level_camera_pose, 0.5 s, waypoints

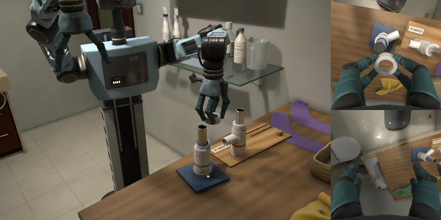R -239 213 774, 0 100 0, 93 0 36, 112, tips 19 -66 131, 19 66 131, -19 66 131, -19 -66 131. L 129 431 835, 0 100 0, 70 0 72, 29, tips 19 22 130, 19 -23 131, -19 -23 131, -19 23 131. Base. Camera 680, -2 43 90, 100 6 0
R440553444500600500593500536112t500500500i500500500m500500500r500500500 L532608459500600500570500572029t500500500i500500500m500500500r500500500 B500500500

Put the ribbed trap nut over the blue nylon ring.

L524612461500600501570500571014t499484494i501527489m501527489r501473488
